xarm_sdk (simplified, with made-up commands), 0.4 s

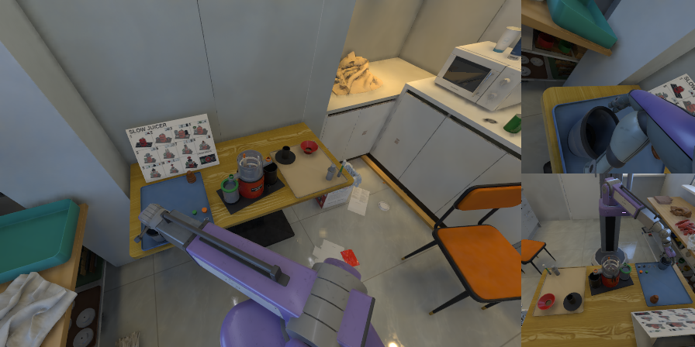R 601 423 822, 6 -8 -100, 81 59 0, 93, tips 15 -10 122, 23 103 119, 6 105 123, -8 31 78, -18 32 70. Base. Head -20 49. Camera 29 146 1671, 62 -23 -75, -35 -94 0
arm.set_servo_cartesian([600.6, 423.2, 821.9, 180.0, 5.5, 126.1])
arm.set_gripper_position(850)
arm.move_thumb(15.4, -9.7, 121.6)
arm.move_index(23.5, 103.4, 119.1)
arm.move_middle(6.1, 104.7, 123.0)
arm.move_ring(-8.3, 31.1, 78.2)
arm.move_little(-18.3, 32.1, 70.4)
base.move(0.0, 0.0, 0.0)
head.move(-20.2, 48.8)

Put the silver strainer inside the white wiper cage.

arm.set_servo_cartesian([601.0, 422.7, 821.8, 180.0, 5.5, 126.1])
arm.set_gripper_position(801)
arm.move_thumb(15.4, -2.7, 122.6)
arm.move_index(23.5, 99.4, 121.1)
arm.move_middle(6.0, 99.7, 123.0)
arm.move_ring(-8.6, 30.8, 77.0)
arm.move_little(-18.1, 32.2, 70.8)
base.move(0.0, -0.1, 0.0)
